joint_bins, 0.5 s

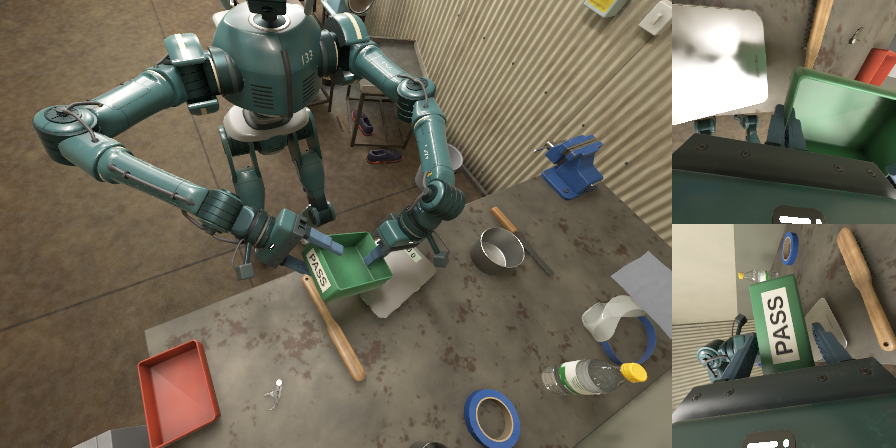R joints 110 47 -109 94 122 -20 52, 612 -105 219, 58 71 -41, -1 -49 -87, 75. L joints 101 5 -101 35 -49 80 -153, 624 10 150, -2 -49 -87, 1 -87 49, 2. Torso joints 361. Camera 810 -242 765, -41 30 -86, 43 90 11

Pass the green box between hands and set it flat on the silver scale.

138 144 127 140 127 118 128 105 128 131 127 132 127 128 129 3 128
